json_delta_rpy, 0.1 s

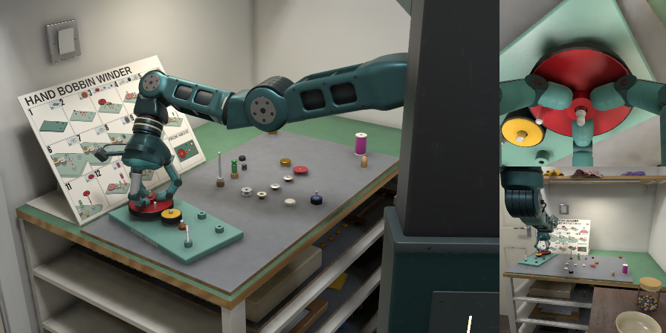R 249 560 45, 1 0 -100, 95 -30 1, 19, tips 0 -19 135, 14 8 135, -16 9 136. Base. Camera -954 266 664, 91 6 -40, 6 -100 -2

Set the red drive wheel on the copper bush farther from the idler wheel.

{"arm": {"position": {"x": 0.0, "y": 0.0, "z": -1.2}, "grip": 0.03, "thumb": {"thumb_x": 0.0, "thumb_y": -4.6, "thumb_z": 2.0}, "index": {"index_x": 7.0, "index_y": 2.0, "index_z": 4.1}, "middle": {"middle_x": -5.9, "middle_y": 3.9, "middle_z": 3.4}}}
